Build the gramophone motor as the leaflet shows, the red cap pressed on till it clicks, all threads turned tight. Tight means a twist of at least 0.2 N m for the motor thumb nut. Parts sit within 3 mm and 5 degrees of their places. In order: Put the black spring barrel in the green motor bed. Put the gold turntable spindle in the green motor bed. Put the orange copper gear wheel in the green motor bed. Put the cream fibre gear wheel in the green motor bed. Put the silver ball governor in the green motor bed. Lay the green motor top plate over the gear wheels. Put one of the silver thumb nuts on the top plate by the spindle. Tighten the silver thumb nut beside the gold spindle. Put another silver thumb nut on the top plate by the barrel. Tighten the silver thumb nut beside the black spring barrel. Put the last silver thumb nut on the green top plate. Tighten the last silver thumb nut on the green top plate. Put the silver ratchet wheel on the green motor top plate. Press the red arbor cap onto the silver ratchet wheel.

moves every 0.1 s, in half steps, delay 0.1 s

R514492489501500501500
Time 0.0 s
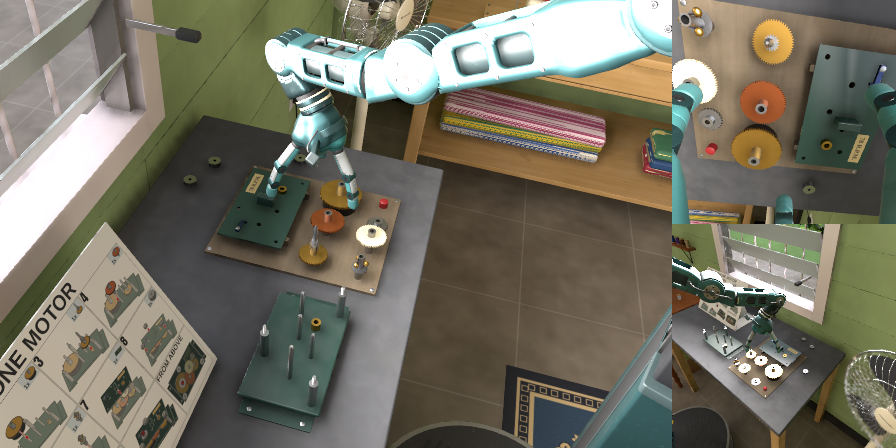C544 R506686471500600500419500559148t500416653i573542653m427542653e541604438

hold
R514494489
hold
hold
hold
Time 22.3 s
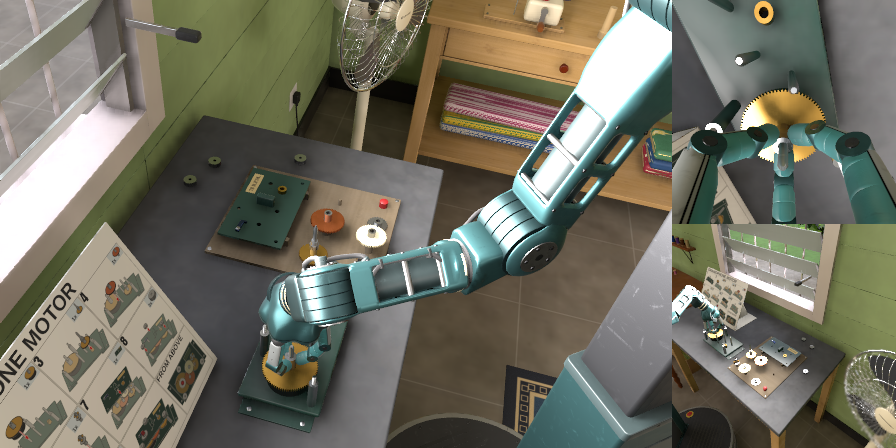C544 R500700385499600501549502413011t500486651i511506651m487507651e575635395

Ri476485482m523483482
Ri476485482m523483482
Ri476485482m523483482
R503502501t500514492i482489487m518487488
R503500501t500505498i493496497m506495497
R504498501t500499500i501500500m499500500
Rt500499500
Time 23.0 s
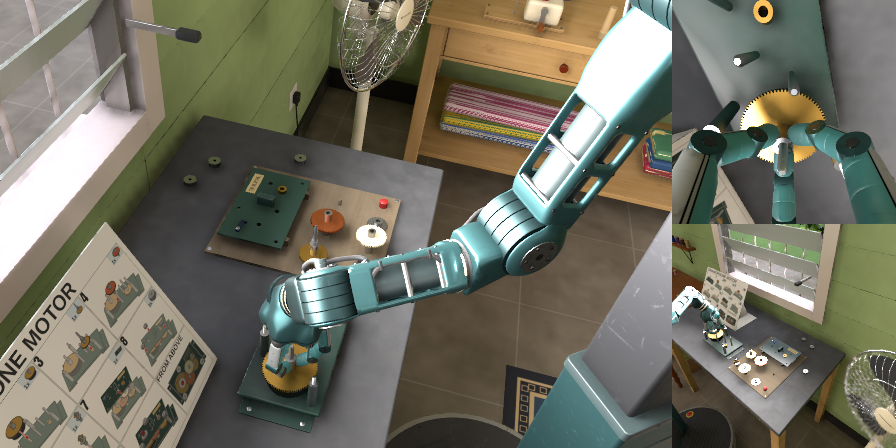C544 R500701385499600501549502413012t500485651i512507651m487508651e575635395

Rt500499499i501501499m499501499
Rt500498499i501501499m499501499
hold
R505496503t500499500
R503480503i502501501m499501501
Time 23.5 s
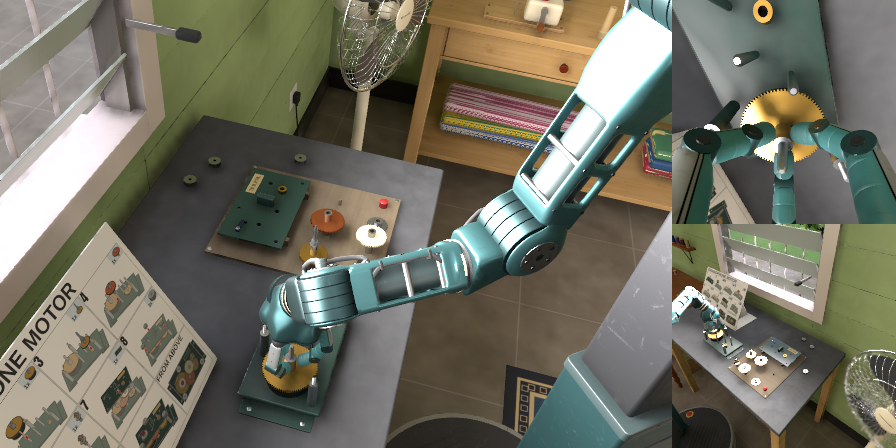C544 R500701385499600501549502413017t500482650i514508651m485509651e575635395

R504460505t500498501i503502501m498501501
R503434510t500498501m498501501
R505414517t500499502i502501501m499500501
R507412534t500501500i497498499m502499499
R511422553t500500501i500500501m500500501
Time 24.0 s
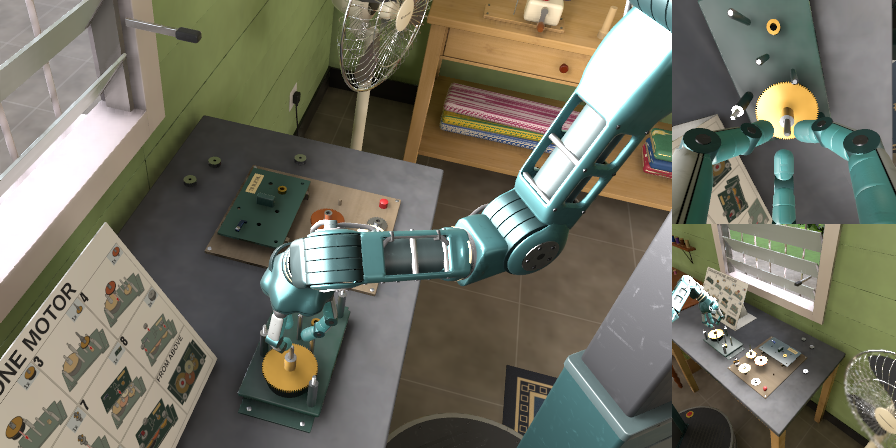C544 R500684388498600501549502413022t500481652i517510652m483510652e576636396

R512448576t500503498i496498498m504497498
R512478591499500498500t500499501i502501501m499501501
R513504601
R514518605
R514524605
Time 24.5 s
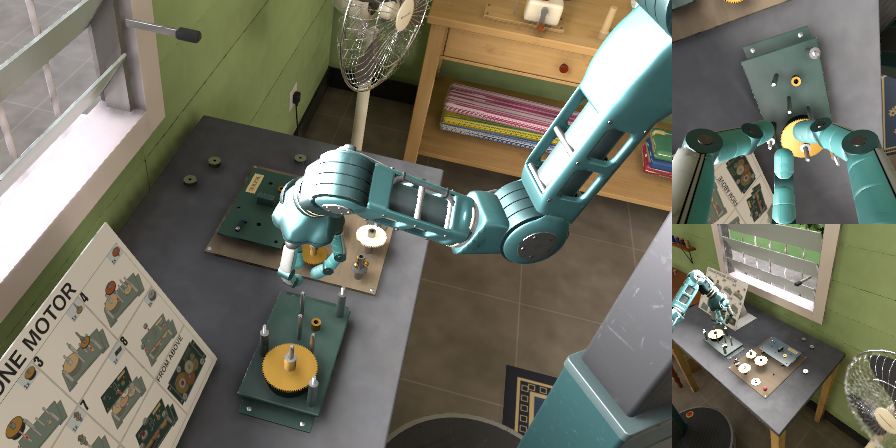C544 R503676410499600500549500413021t500480653i516509652m484509652e579637402

R514524605500502500500
R513524605
R514526605
R515528598
R512528589502498499500
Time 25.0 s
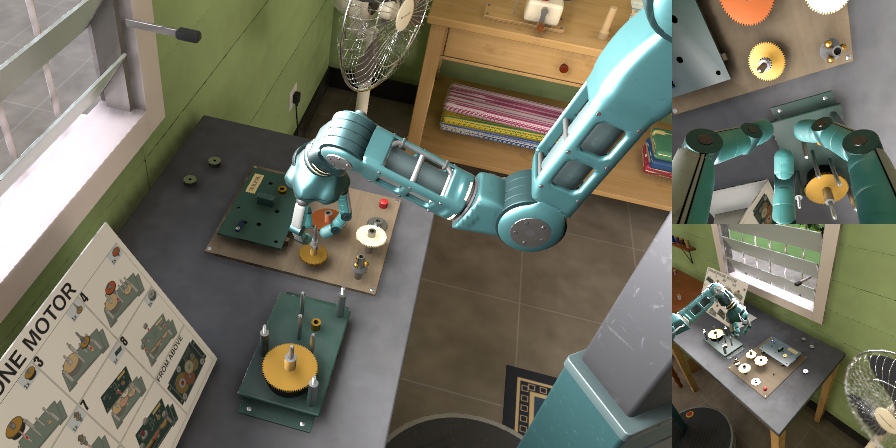C544 R506683438500600499548500412022t500480653i517510652m483510652e582638409

R508526565
R506522540
R505514517
R506506504501500502500
hold
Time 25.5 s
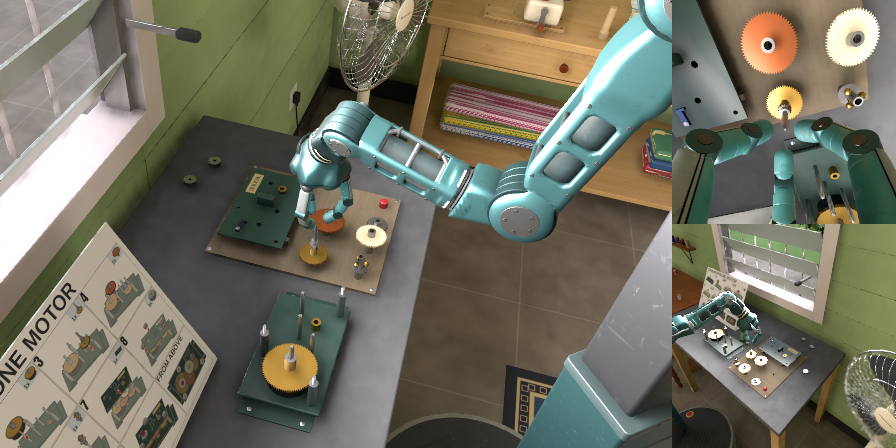C544 R507688451500600500549500413022t500480653i517510652m483510652e581637412

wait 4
R503502503
hold
hold
hold
R504514501
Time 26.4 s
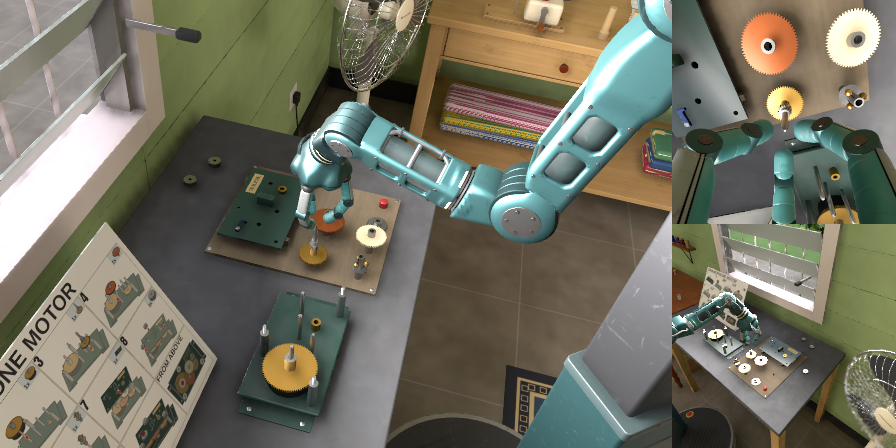C544 R507688451500600500549500413022t500480653i517510652m483510652e581637412

R504530499
R504538499
R503538501t500504500i498499500m502499500
R503536501t500506500i496498500m504498500
R504530501t500506500
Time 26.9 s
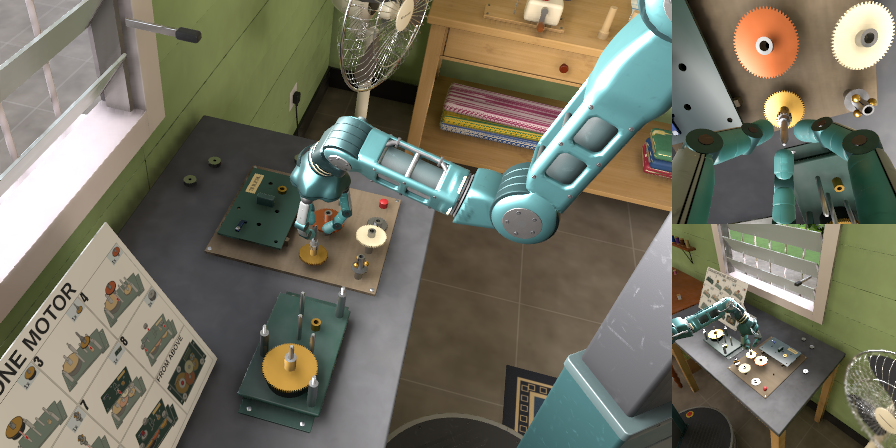C544 R507695450500600500549500413022t500481653i517510652m483510652e582637412

R504516501t500506500i496498500m504498500
Rt500506500i496498500m504498500
Rt500506500i496498500m504498500
Rt500506500i496497500m504498500
Rt500503500i495497500m505497500
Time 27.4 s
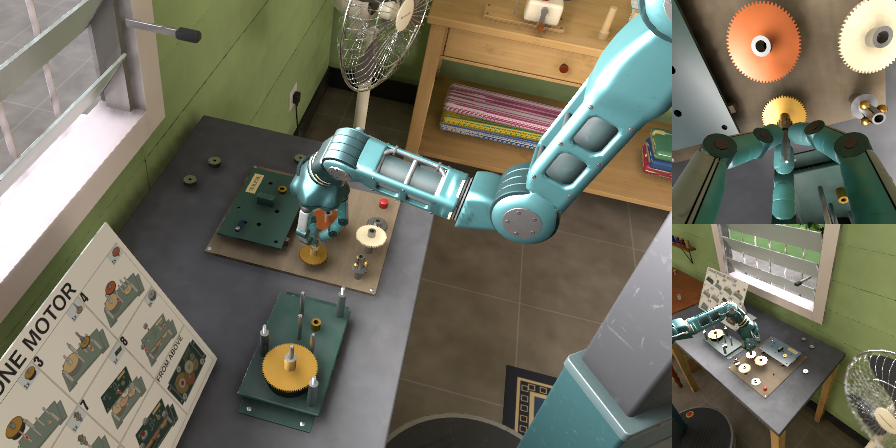C544 R507699450500600500549500413007t500491653i511506653m489506653e582637412

Rt500505497i495497497m505497497
Rt500511493i487493491m513492491
Rt500517489i480489485m520488485
R503502501t500517490i479488485m521488485
hold
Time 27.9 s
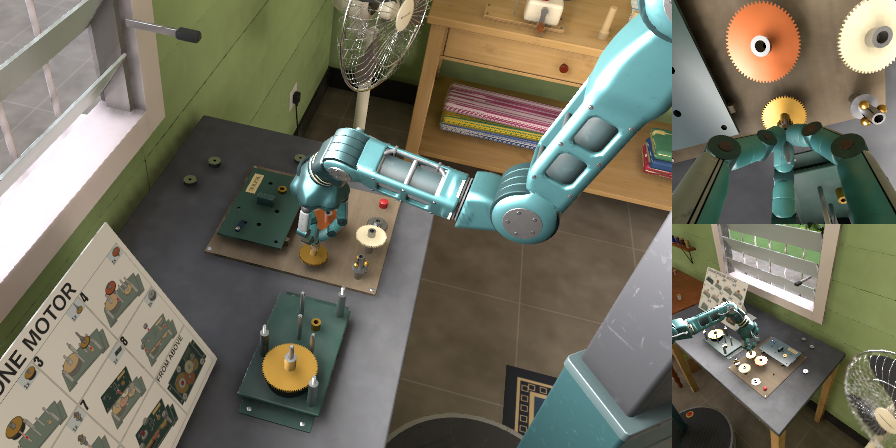C544 R508699450500600500549500413002t500494652i509505652m491505652e582637412

R503496501t500515491
R503480503
R503458501
R503432497
R505412488
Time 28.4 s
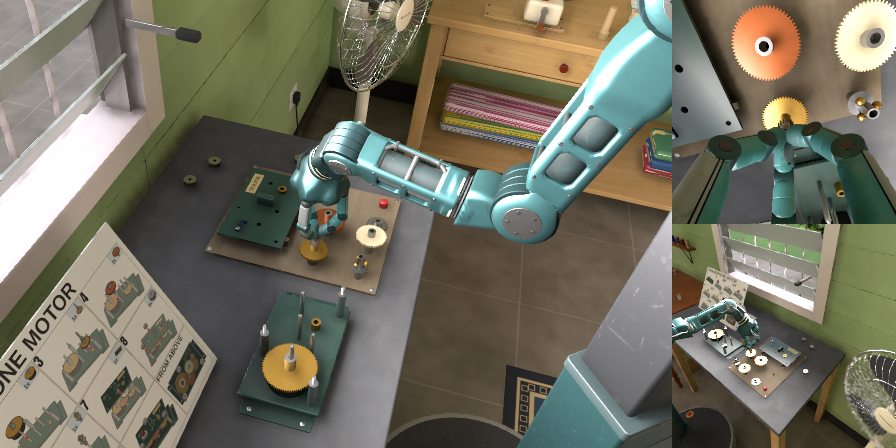C544 R507695451500600500549500413001t500494652i509505652m491505652e582637412

R506408473
R506418454499502498500
R507446431
R507476412
R510502400
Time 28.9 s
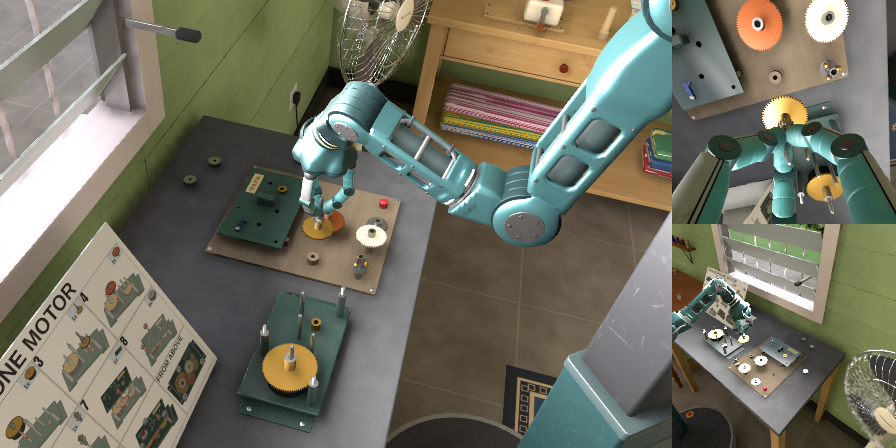C544 R508673438500600501548501412001t500494652i509505652m491505652e582638408

R510518398
R509532403
R509538415498498501500
R507538443i479489486m521489485
R505532471i479489486m522489485
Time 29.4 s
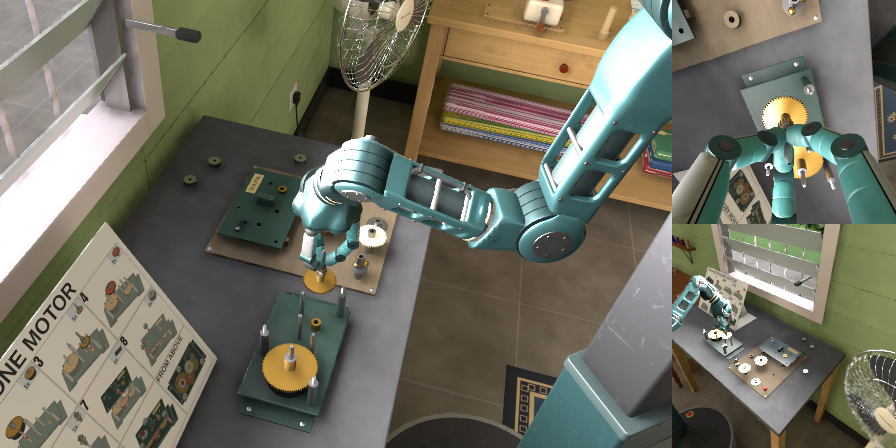C544 R510680413500600501549501413001t500494652i509505652m491505652e587638404

R503518489i479489486m522489485
R504506499i479489485m521489485
Rt500514491i479489485m521489485
Ri479489486m522489485
R503502501t500514492i479490486m522489485
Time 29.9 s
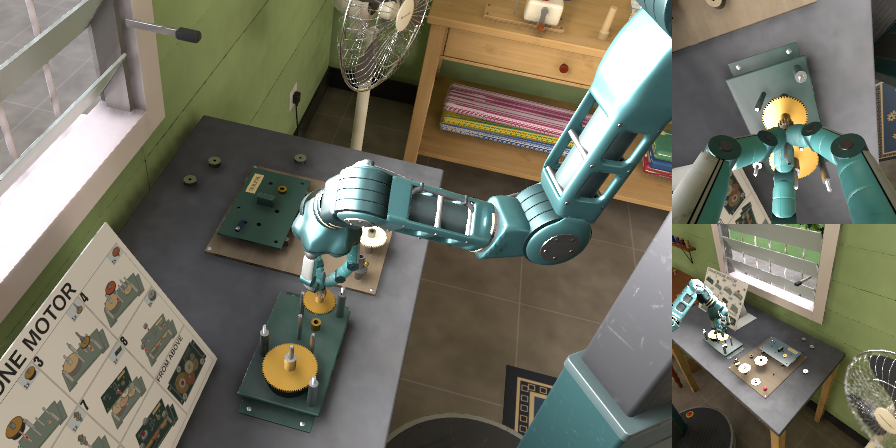C544 R510683410500600500549500413001t500494652i509505652m491505652e587639404

R499502504495498497500i479490486m522489485
R497504505492498496500i479490486m522489485
R497508505494500496500i479490486m522489485
R501512504i479490486m522489485
R503512503i479490486m522489485
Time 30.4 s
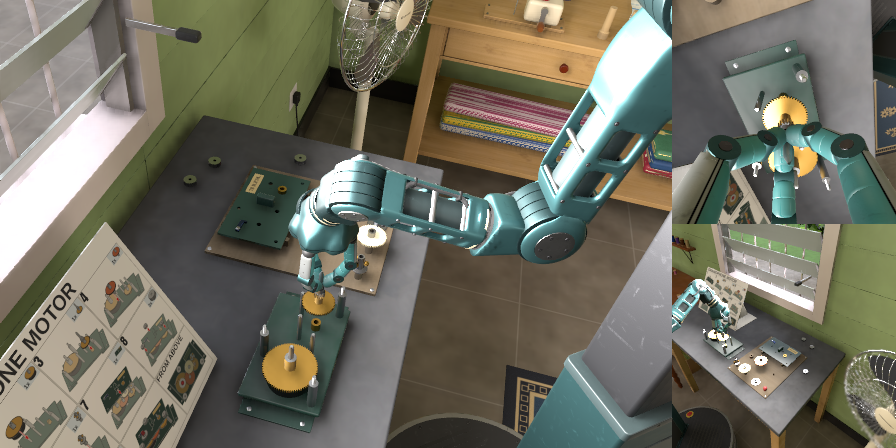C544 R509684411502600496550496413001t500494652i509505652m491505652e585638404

R504512501i479490486m522489485
R504510501i479490486m522489485
R504510501i478490486m522489485
R504512501i478490486m522489485
R503512501i478490486m522489485
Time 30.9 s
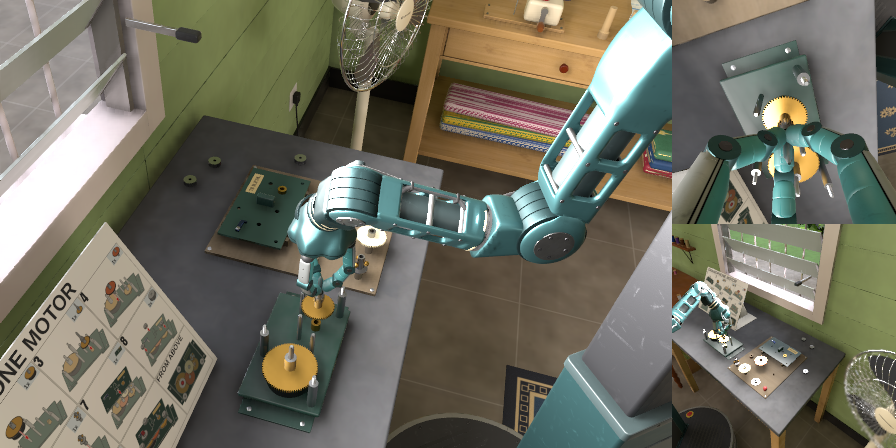C544 R509687411503600496549496413001t500494652i509505652m491505652e586638404

R503512501i478490485m522489485
R503512501i478490485m522489485
R503512501i478490485m522489485
R504512501i478490485m522489485
R504512501i478490485m522489485
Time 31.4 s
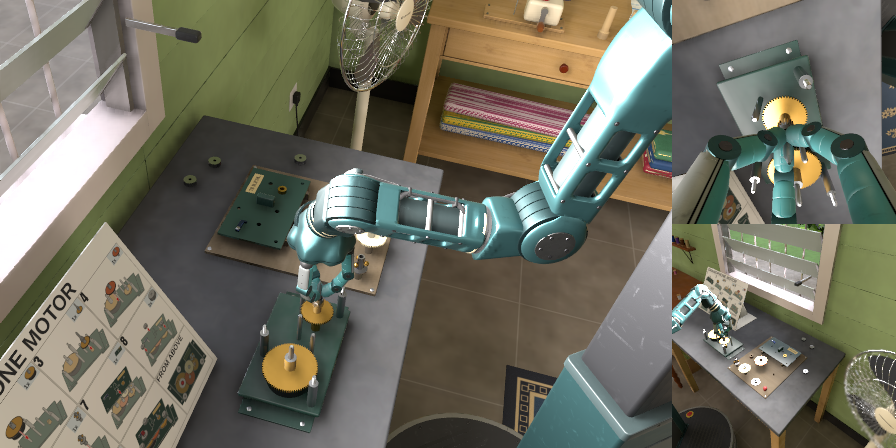C544 R509690411503600496550496413001t500494652i509505652m491505652e586638404

R503512501i478490485m522490485
R503510501i478490485m522490484
R503510501i478490485m522490484
R504512501i478490485m522490485
R503512503i478490485m522490485
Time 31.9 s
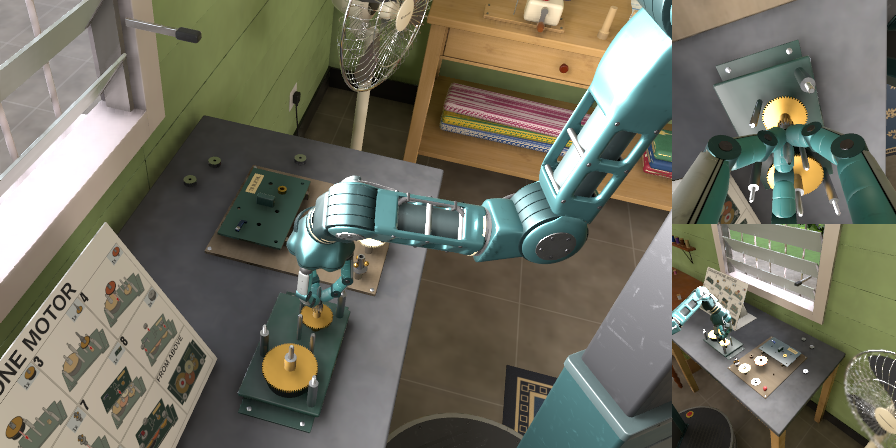C544 R509693411503600496550496413001t500494652i509505652m491505652e586638404

R503512503i478490485m522490485
R503512501i478490485m522490485
R504510501i478490485m522490485
R504506501i478491485m522490485
Ri478491485m522490485
